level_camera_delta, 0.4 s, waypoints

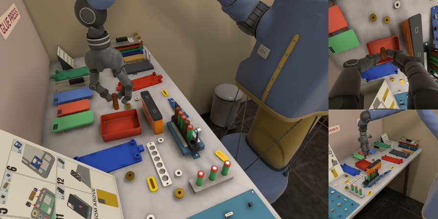R -182 388 514, 1 100 0, 100 -1 -3, 21, tips 0 -17 177, 15 14 179, -15 39 178. Camera 530, -2 66 75, 100 2 0

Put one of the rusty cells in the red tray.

R499531501500500501485t500511495i500482492m500500500
